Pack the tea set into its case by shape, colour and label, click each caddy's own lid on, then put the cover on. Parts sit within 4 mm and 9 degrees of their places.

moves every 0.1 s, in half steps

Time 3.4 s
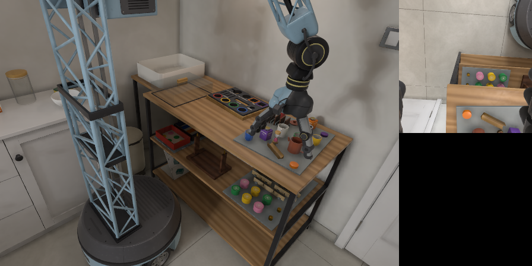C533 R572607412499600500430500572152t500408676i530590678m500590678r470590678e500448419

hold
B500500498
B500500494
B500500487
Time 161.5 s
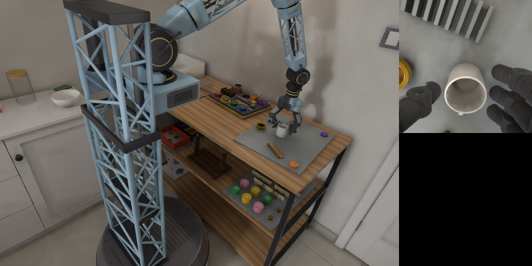C533 R618662522500600500592500460063t500456676i530542678m500542678r470542678e564492509

Rt500507500i500493500m500493500r500493500
Rt500510500i500490500m500490500r500490500
Rt500512500i500489500m500489500r500489500
Rt500501500i500501500m500500499r500501500
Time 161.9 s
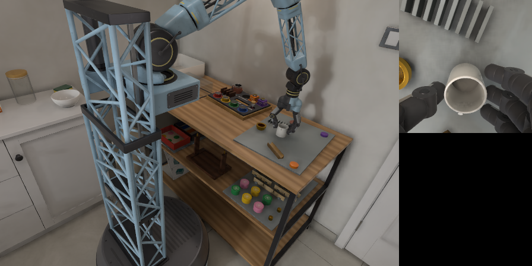C533 R618662522500600500592500460049t500463676i530531678m500535679r470532678e564492509

Rt500504499i500501500m500498499r500501500
Rt500510497i500499499m500494498r500499499
Rt500514496i500495498m500491498r500494498
R499484502t500512497
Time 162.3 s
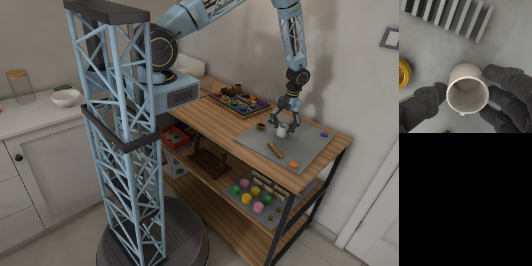C533 R618662522500600500592500460048t500466675i530530677m500538678r470530677e564492509

R499458504500498500500t500513497i500494499m500486498r500494499
R496426520500492500500i500495500m500484497
R489402543500480500500m500483497r500496500
R479404571500470500500t500512497i500496500m500480496r500497500e444436513
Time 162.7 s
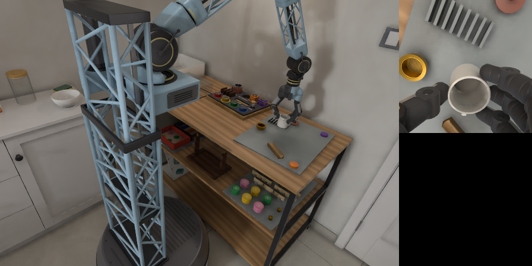C533 R616647528500600500595500469047t500468675i530526677m500539679r470525676e557483509

R472420597500466500500e447452525
R468446615500462500500e456474539
R466466629499458502500e464492548
R464482632499456502500e474506552
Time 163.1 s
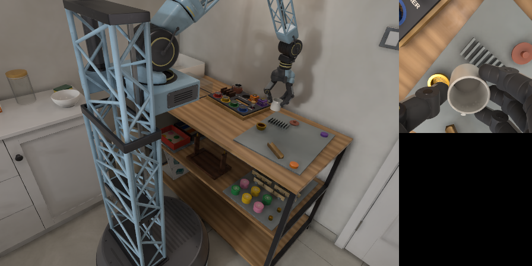C533 R609637551500600500600500495047t500468675i530525677m500538679r470524676e548476516

R465494633500454500500e481516553
R464500632500454500500e484520552
R464500632500454500500
R464500632501454498500
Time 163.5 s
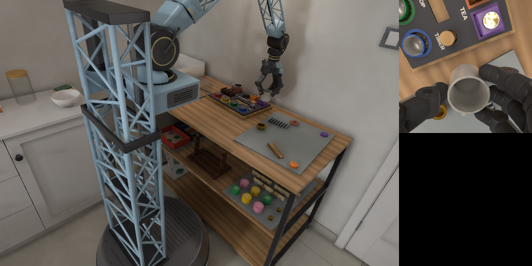C533 R602637577500600499596500527047t500468675i530525677m500538679r470524676e544480527

R464498632503454500500
R462500631503454500500
R465500630500456500500
R463508629500458500500
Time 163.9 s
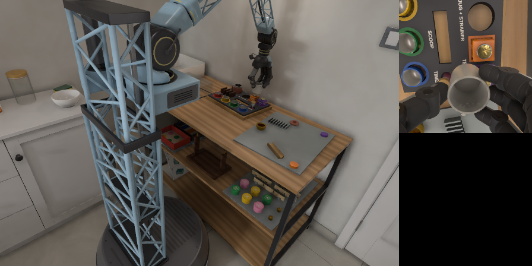C533 R594637603500600499583501556047t500468675i530525677m500538679r470524676e541487537

R463518629501462498500
R469542610501466498500
R477566586501470498500
R486576554503480500500
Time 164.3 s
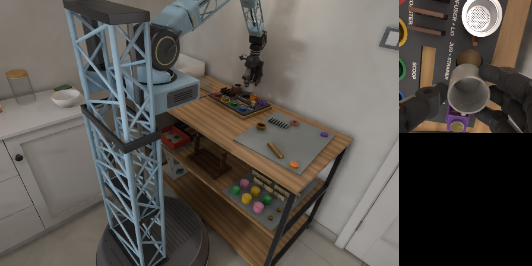C533 R588647624500600499568501573047t500468675i530525677m500538679r470524676e540501549

R493568523
R499544504503498500500
hold
R503504500
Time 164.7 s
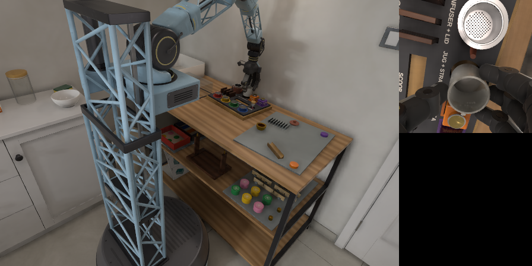C533 R588654626500600500566500575047t500468675i530525677m500538679r470524676e541509552

hold
hold
R498500499
R495504496504498498500
R495508496507498498500
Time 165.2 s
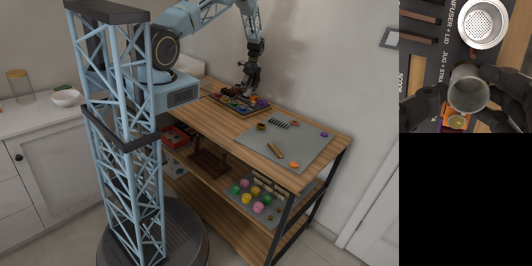C533 R588655625500600501566499575047t500468675i530525677m500538679r470524676e542508552

R497510495
R501510498
R500512500
R500512500
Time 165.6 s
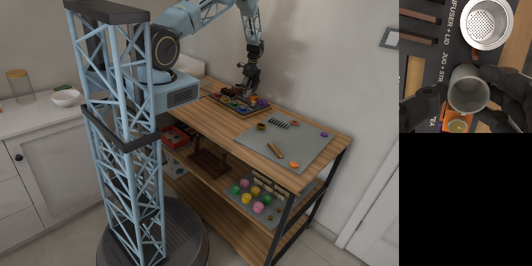C533 R587657625501600504566497575047t500468675i530525677m500538679r470524676e542509551

R498512499
R498512499
R500512500
R500512500
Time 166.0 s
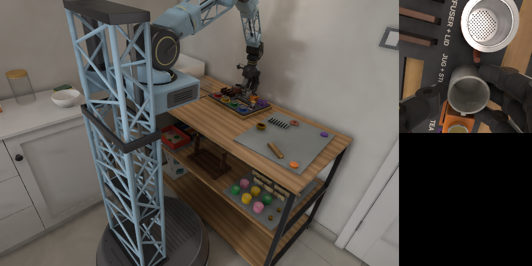C533 R587660625501600503566497575047t500468675i530525677m500538679r470524676e543510552

R500512500
R500510500
R500510500
R500510500
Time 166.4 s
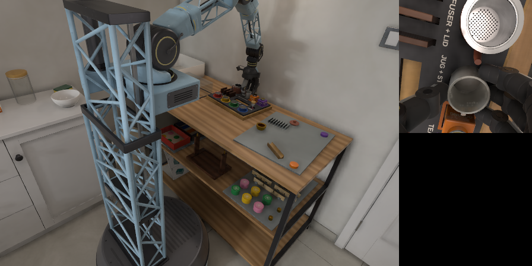C533 R587662625501600504566497575047t500468675i530525677m500538679r470524676e543512552

R500508500
hold
R500500500
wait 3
Ri500497499m500480496
hold
Rt500507499i500498499m500488498
R501500498t500501500i500499500m500498500
Rt500499500i500501500m500501500r500501500
hold
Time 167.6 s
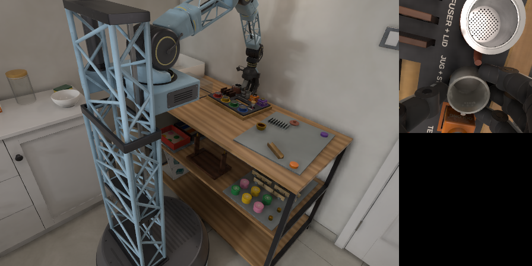C533 R587663625501600504566497575051t500466676i530525677m500540679r470524676e543513553

Rt500499500i500502500m500501500r500502500
Ri500502500r500502500
Rt500496500i500505500m500504500r500505500
Rt500491500i500512501m500507499r500512501
Ri500512501r500513501
